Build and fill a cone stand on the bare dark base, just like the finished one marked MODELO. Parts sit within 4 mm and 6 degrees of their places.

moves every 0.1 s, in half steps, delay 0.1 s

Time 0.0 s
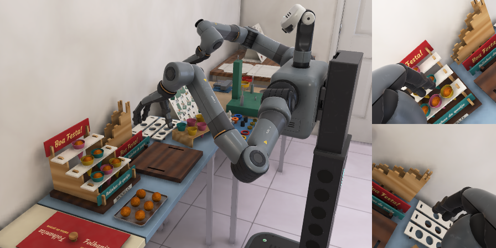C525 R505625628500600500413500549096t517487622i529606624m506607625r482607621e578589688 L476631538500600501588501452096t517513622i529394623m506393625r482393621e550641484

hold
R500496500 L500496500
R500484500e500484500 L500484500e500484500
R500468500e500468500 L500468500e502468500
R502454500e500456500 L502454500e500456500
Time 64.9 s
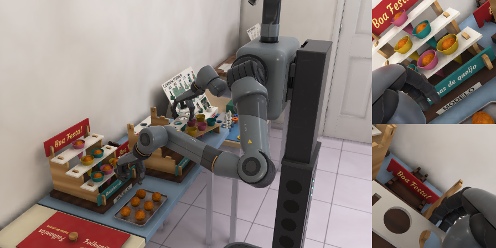C525 R500663611500600500409500541052t516513623i527581625m506581624r487542556e579649661 L454681525500600500591500459046t516485624i526422625m506422624r487460567e553638470

R492560422
R486558441
R484554461e487504481
R485542482
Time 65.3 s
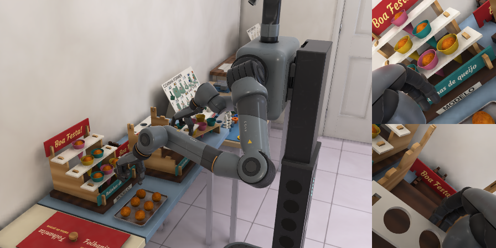C525 R497675595500600500408500540052t516513623i527581625m506581624r487542556e575652653 L454681525500600500591500459046t516485624i526422625m506422624r487460567e553638470

R488530496
hold
R500504500t502508500r500501500
hold
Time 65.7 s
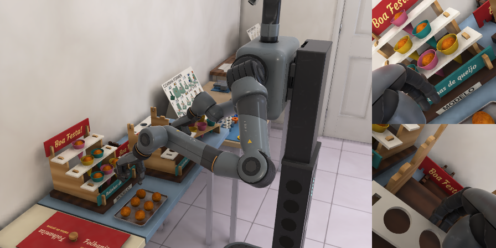C525 R495680594500600500408500540052t516513623i527581625m506581624r487542556e574652652 L454681525500600500591500459046t516485624i526422625m506422624r487460567e553638470

hold
R495504504499498503500
R490510508497498503500
R492510507497498503500
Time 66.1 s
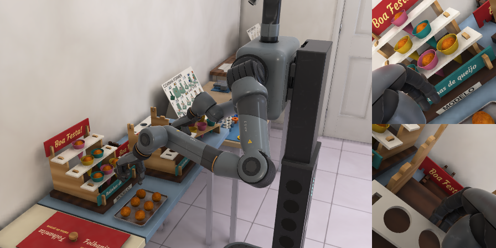C525 R495681594499600499408499539052t518513624i527581625m506581624r486543556e575652653 L454681525500600500591500459046t516485624i526422625m506422624r487460567e553638470

R499508503
R502510499t499508499
R500510500
R500510500
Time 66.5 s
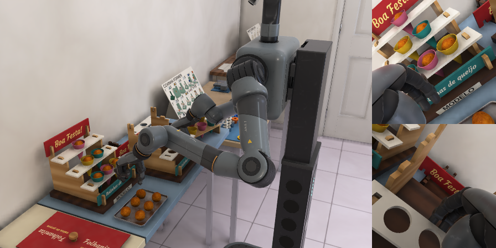C525 R494684595498600498408499539052t517513624i527581625m506581624r486543556e576652654 L454681525500600500591500459046t516485624i526422625m506422624r487460567e553638470

R500508500
R500506500
R500504500
hold
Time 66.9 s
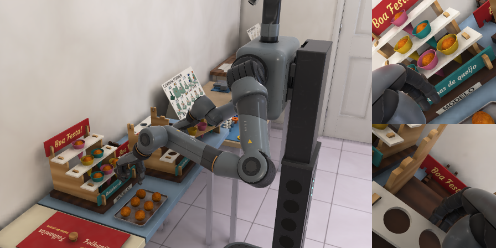C525 R494685595498600498408499539052t517513624i527581625m506581624r486543556e577652654 L454681525500600500591500459046t516485624i526422625m506422624r487460567e553638470

hold
R500500500
hold
Rt501506500i500497500m500497500
Rt500502500i500499500m500499500
Rt500499500i500501500m500501500
Rt500499500i500501500m500501500
Rt500498500i500502500m500502500
Rt500498500i500503500m500503500
Rt500497500i500503500m500504500
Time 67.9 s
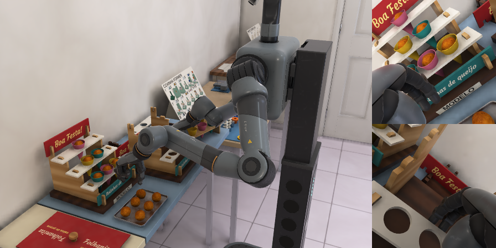C525 R494685595498600498408499539057t517510624i527584625m506584625r486543556e577652654 L454681525500600500591500459046t516485624i526422625m506422624r487460567e553638470

Rt500497500r500499503
Rr500499505
Ri500501500r500499505
Rr500499505
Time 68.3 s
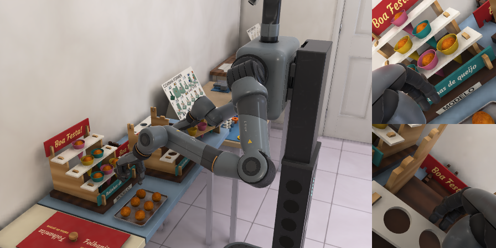C525 R494685595498600498408499539062t516507624i527586625m506586625r487542561e577652654 L454681525500600500591500459046t516485624i526422625m506422624r487460567e553638470

Rr500499505
Rr500499504
hold
hold
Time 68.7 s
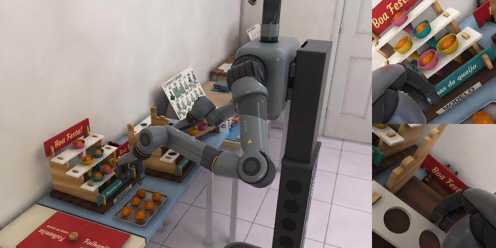C525 R494685595498600498408499539063t516507624i527586625m506586625r487540566e577652654 L454681525500600500591500459046t516485624i526422625m506422624r487460567e553638470

R500484500r500500501
R501468502t500503500i500498500m500497500
R503452508500498500500i500499500m500499500
R507442519t501507500i500498500m500497500r500500498e493490517
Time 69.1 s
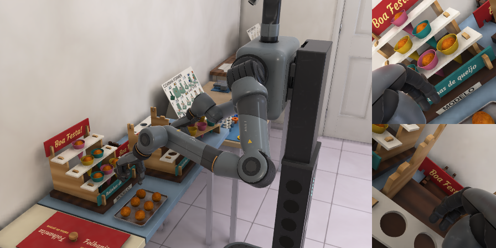C525 R494679596498600498408499538059t517509624i527585625m506585625r487540567e576652654 L454681525500600500591500459046t516485624i526422625m506422624r487460567e553638470

R514438546502496499500t501500500i500501500m500499500r500499500
R519442574502492499500t500504500i500498500m500497500r500500499
R522460594501492497500t500499500m500499500r500500501
R519478604500494500500
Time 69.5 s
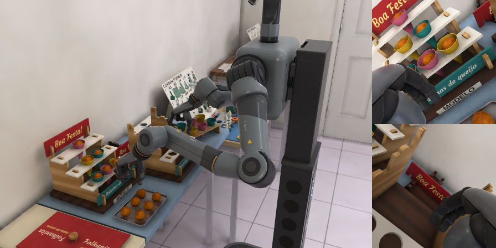C525 R498668610499600499406499534054t517512624i527584625m506583625r487540566e581648664 L454681525500600500591500459046t516485624i526422625m506422624r487460567e553638470

R514494607500494500500e570458569
R509506607502492499500
R503516607502492499500
R500524604502492499500
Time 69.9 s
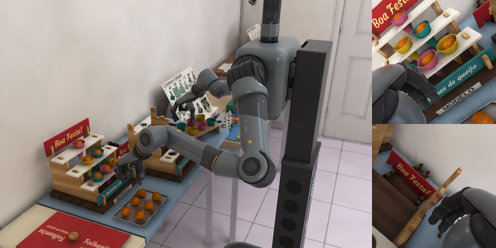C525 R500668633499600499404500529055t517511624i527583625m506583625r487540567e597638678 L454681525500600500591500459046t516485624i526422625m506422624r487460567e553638470

R495532601502494499500
R490538594502494499500
R489538578e524468519
R487532561501498502500
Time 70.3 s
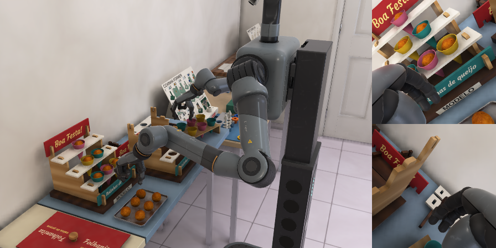C525 R498676653500600500403500525055t517511624i527583625m506583625r487540567e605630683 L454681525500600500591500459046t516485624i526422625m506422624r487460567e553638470

R490524544
R495518527
R498510513
hold
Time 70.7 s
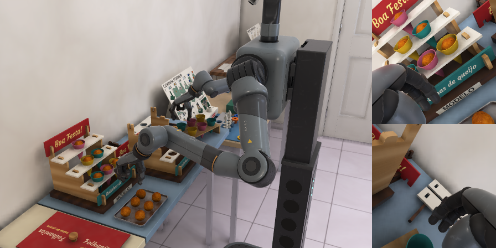C525 R497680660499600500403499524055t517511624i527583625m506583625r487540567e606628684 L454681525500600500591500459046t516485624i526422625m506422624r487460567e553638471

hold
hold
R499510498499500498500
R499520498499498498500
R497528499
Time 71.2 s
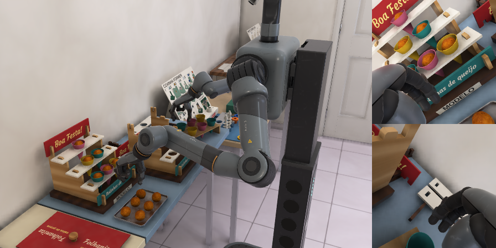C525 R496682659500600500403500524055t517511624i527583625m506583625r487540567e606629684 L454681525500600500591500459046t516485624i526422625m506422624r487460567e553638471

R499532498t500502500i500498500m500498500
R499528498t500503500i500499500r500500499
R500518500t500504500i500498500m500498500r500500497
R500508500t500501500i500499500r500500501
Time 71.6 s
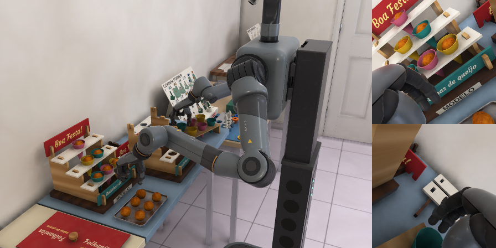C525 R496688659500600500403500523051t517514624i527582625m506581625r487540565e606631682 L454681525500600500591500459046t516485624i526422625m506422624r487460567e553638471

Ri500499500r500500501
hold
Rt500502500i500497500m500497500
Rt500504500i500495500m500495500
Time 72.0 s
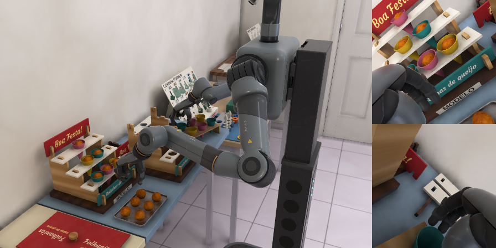C525 R496688659500600500403500523049t517514624i527580625m506580625r487540566e606632682 L454681525500600500591500459046t516485624i526422625m506422624r487460567e553638471

Rt500504500i500495500m500495500
Rt500504500i500496500m500496500
Ri500499499m500499499r500500499
Rr500500497
